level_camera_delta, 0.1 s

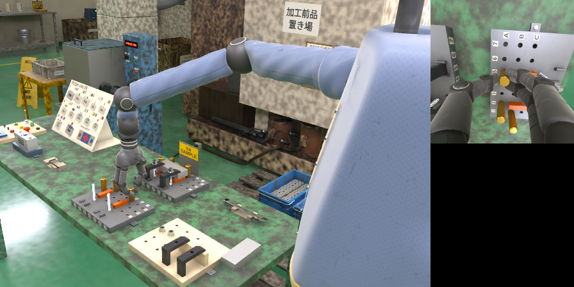R -290 770 1383, 1 100 0, -69 1 -73, 9, tips 0 -16 176, 15 16 178, -15 15 178. Base. Camera 825, 1 38 92, 100 -4 0

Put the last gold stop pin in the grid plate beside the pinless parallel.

R500500500500500500491t500509497i500493497m500493497 B500500500
